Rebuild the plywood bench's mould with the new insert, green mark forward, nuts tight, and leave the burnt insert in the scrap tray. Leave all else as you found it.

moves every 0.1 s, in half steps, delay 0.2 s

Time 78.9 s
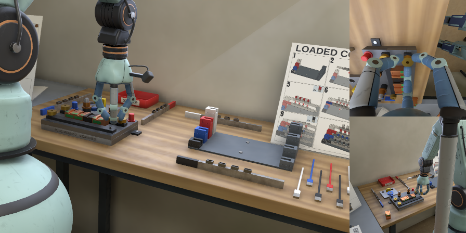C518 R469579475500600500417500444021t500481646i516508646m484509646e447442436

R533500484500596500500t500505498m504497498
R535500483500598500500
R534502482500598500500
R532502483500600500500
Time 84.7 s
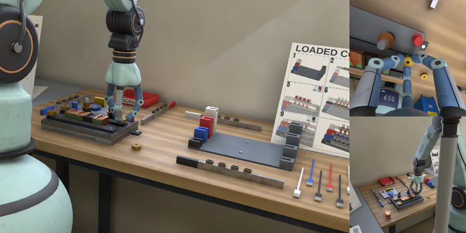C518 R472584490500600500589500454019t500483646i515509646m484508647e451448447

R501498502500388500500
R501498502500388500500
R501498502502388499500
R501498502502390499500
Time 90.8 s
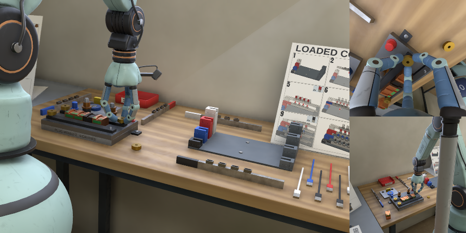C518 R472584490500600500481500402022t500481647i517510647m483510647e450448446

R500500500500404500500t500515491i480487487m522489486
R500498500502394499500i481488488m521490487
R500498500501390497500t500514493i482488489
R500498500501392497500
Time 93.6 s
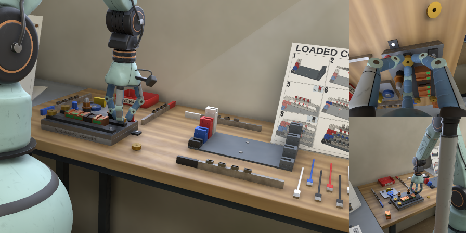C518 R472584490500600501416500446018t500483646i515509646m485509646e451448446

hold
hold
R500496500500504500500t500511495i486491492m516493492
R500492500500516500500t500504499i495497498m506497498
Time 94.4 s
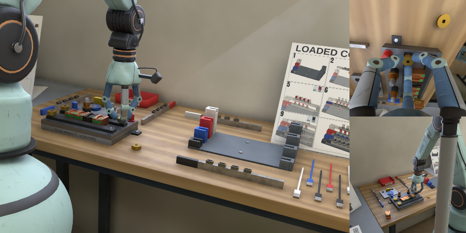C518 R472583490500600500422500437021t500482646i517509646m485510647e450448446

R500500500498618501500t500498500
R500500500500618500500t500498500
R500500500500618500500
R500500500500618500500
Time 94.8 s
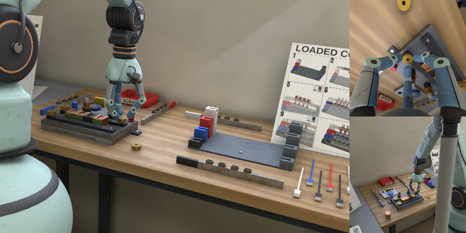C518 R472581490500600500402500520027t500479646i519511646m481511646e450447445

R500500500500616500500m499500500
R500500500501618502500
R500500500501620502500
R500500500498618501500
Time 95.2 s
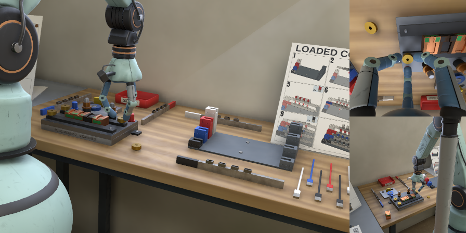C518 R472581490500600500453500588029t500478646i519511646m481511646e450447445

R500500500498616501500
R500500500501618502500
R500500500501618502500
R500500500500620500500
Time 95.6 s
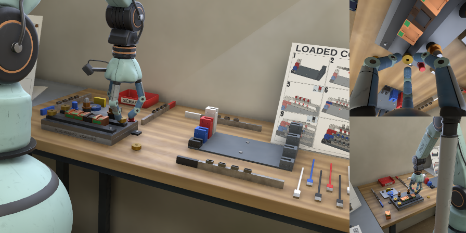C518 R472581490500600499539501592029t500478646i519511646m480511646e450447445

R500500500500618500500
R500500500500618500500
R502500499500620500500
R500500500500618500500
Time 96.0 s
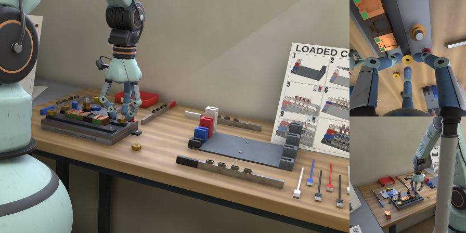C518 R472581490500600500596500528029t500478646i519511646m480511646e450447445

R500500500500616500500
R500500500500618500500
R500502500501618502500
R500506500501616502500
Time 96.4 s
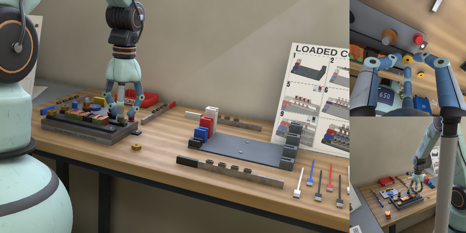C518 R472581490500600500582500443029t500478646i519511646m480511646e450447445

R500510500500616500500
R500514500500612500500
R500510500500570500500
hold
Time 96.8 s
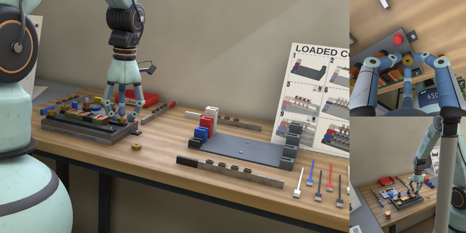C518 R472583490500600500508500400029t500478646i519511646m480511646e450448446

hold
hold
R497500499500498500500t500504500i497498500m504498500
R497500499500496500500
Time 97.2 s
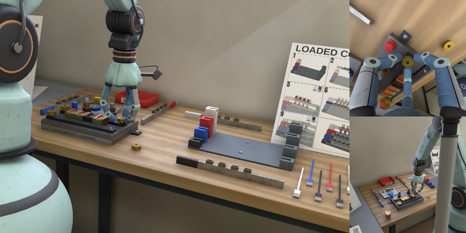C518 R472584490500600500477500403029t500478646i519511646m480511646e451448446

R500500500500492500500t500504500i497498500m504498500
R500500500500482500500t500504500i497498500m504498500
R500500500500454500500t500499500i501501500m504498500
R500500500500426500500t500505498i494496497m507496497
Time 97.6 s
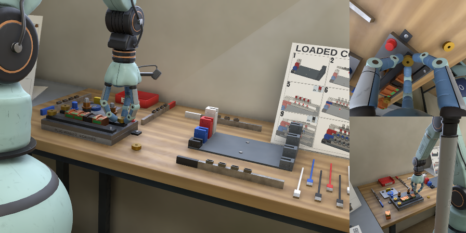C518 R472584490500600500482500402023t500481646i517510646m483509647e450448446

R500500500500406500500t500511495i486491493m514493492
R500500500500396500500t500516492i480488488m520490487
R500500500500390500500
R501498502500390500500
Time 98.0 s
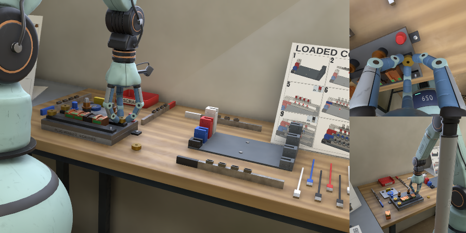C518 R472584490500600500539500408019t500482646i516509646m485508646e450448446

R501498502502390499500i482488489m519491489
R501498502502390499500
R500498500500392500500
R501498502500390500500
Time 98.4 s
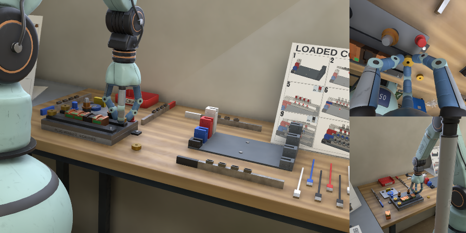C518 R472584490500600500594500467019t500483646i515509646m485508646e451448447

R501498502500388500500
R498498501502388499500
R498498501502390499500
R498498501500392500500
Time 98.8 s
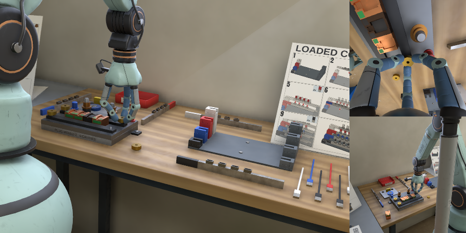C518 R472584489500600500588500548019t500483646i515509646m485508646e451448447

R498498501499390498500
R498498501500388500500
R498498501500390500500
R498498501500388500500i483488489m520492488
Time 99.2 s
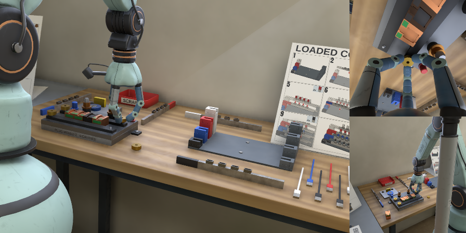C518 R472584490500600500525500597019t500483646i515509646m485508646e450448446

R498498501500390500500
R498498501500390500500
R497498499502390499500
R497498499502388499500
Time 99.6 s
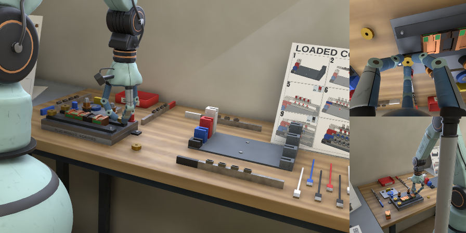C518 R472584490500600500445500584019t500483646i516508646m485508646e451448447

R499498498499390498500
R499498498499390498500
R499498498500390500500
R499498498500390500500
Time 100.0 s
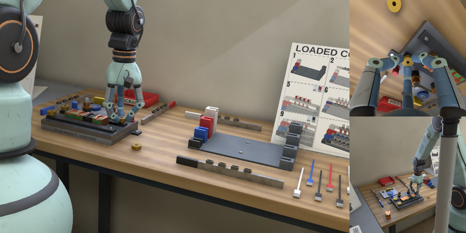C518 R472584490500600500401500515019t500483646i516508646m486508646e450448447

R500498500500390500500
R500498500500398500500
R500498500500436500500
hold
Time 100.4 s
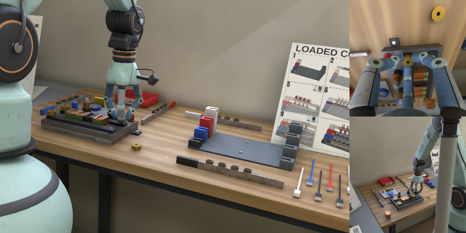C518 R472584490500600500422500438019t500483646i516508646m486508646e450448447

hold
R502498499502500499500
hold
R500498500500500500500
